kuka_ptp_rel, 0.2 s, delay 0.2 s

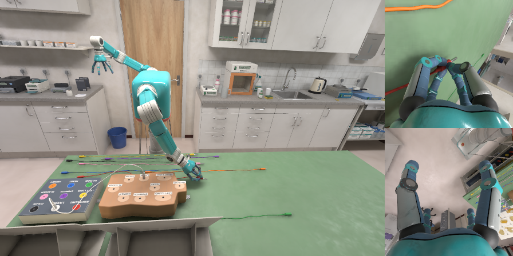R joints 104 45 -53 91 113 -115 -13, 398 -125 1337, -1 0 -100, 0 100 0, 126, tips 0 -73 123, 72 0 123, 0 72 123, -72 0 123. L joints -44 96 -71 110 -138 36 -103, -305 575 893, -74 14 -66, -59 -61 53, 3, tips 0 1 120, 14 0 121, 0 -15 122, -6 0 122. Torso joints 556. Base. Camera -155 1350 1625, -10 -88 -47, -99 9 5

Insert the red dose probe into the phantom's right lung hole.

L: PTP_REL {A1 -0.07, A2 0.03, A3 -0.02, A4 0.02, A5 -0.10, A6 -0.06, A7 0.09}
L: GRIP(0.0)
L: SET_thumb({thumb_x 0.0, thumb_y 1.0, thumb_z 0.6})
L: SET_index({index_x 1.0, index_y -0.5, index_z 1.1})
L: SET_middle({middle_x 0.0, middle_y -1.5, middle_z 1.0})
L: SET_ring({ring_x -0.6, ring_y 0.0, ring_z 1.0})
